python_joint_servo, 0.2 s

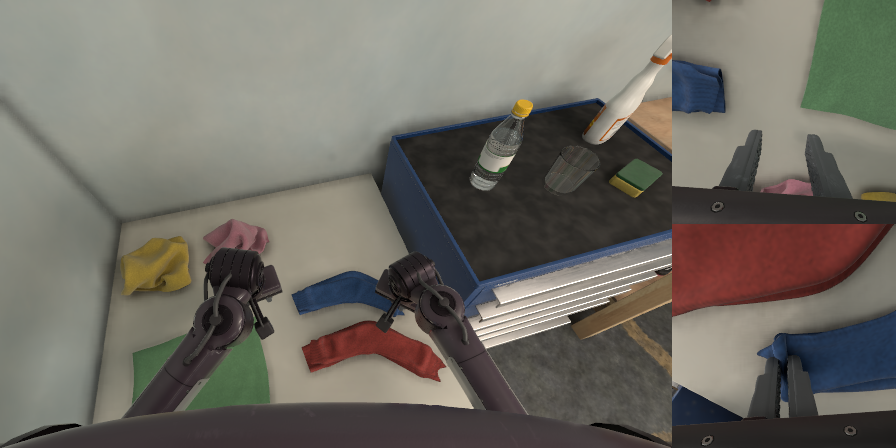R joints -9 11 -20 104 -7 -86 58, 402 -149 816, 12 -7 -99, 50 87 0, 6. L joints -11 19 -28 119 27 -96 29, 380 168 892, 16 8 -98, -41 91 0, 38. Torso joints 830. Base. Head 0 54. Camera 125 0 1531, 58 0 -81, 0 -100 0
right.servo_j([-0.157, 0.184, -0.346, 1.807, -0.116, -1.506, 1.013])
right.gripper.move(0.006)
left.servo_j([-0.187, 0.330, -0.484, 2.083, 0.466, -1.668, 0.512])
left.gripper.move(0.038)
torso.move(0.830)
base.move(0.000, 0.000, 0.000)
head.move(-0.001, 0.950)

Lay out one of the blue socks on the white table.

right.servo_j([-0.155, 0.185, -0.349, 1.797, -0.115, -1.498, 1.014])
left.servo_j([-0.186, 0.328, -0.483, 2.082, 0.466, -1.670, 0.511])
